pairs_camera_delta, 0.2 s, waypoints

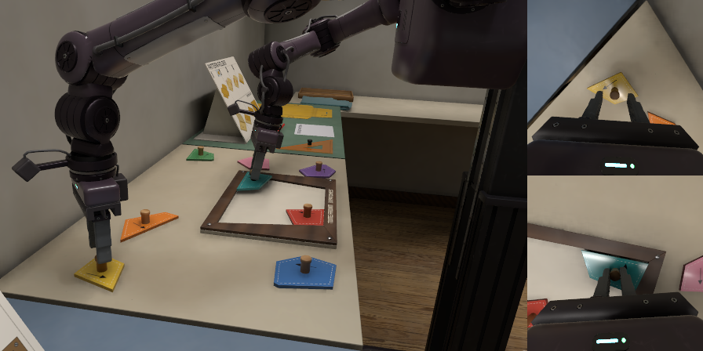R -23 -6 1040, -24 92 30, -13 -34 93, 17. L -258 113 653, -5 94 33, -54 -31 78, 44. Base. Camera 384, 5 -94 -33

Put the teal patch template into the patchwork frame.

R: position x=+0 y=+5 z=+2 grip=-17 | L: position x=+0 y=+13 z=+5 rotation rx=+0.1 ry=+0.0 rz=-0.1 grip=-12 | base forward=+0 left=+0 turn_left=+0.0
